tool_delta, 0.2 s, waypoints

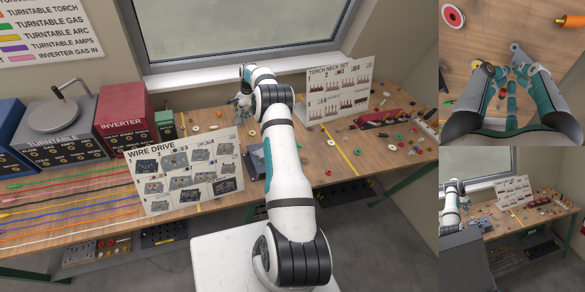R 129 774 801, 0 100 0, 48 0 88, 20, tips 0 -18 147, 17 -5 147, 11 14 146, -11 14 146, -17 -6 147. Base. Camera 1702, 0 80 60, 100 0 0

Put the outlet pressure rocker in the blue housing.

R504504506499500492501i500500500m500500501r500501501l500500500 B500500500
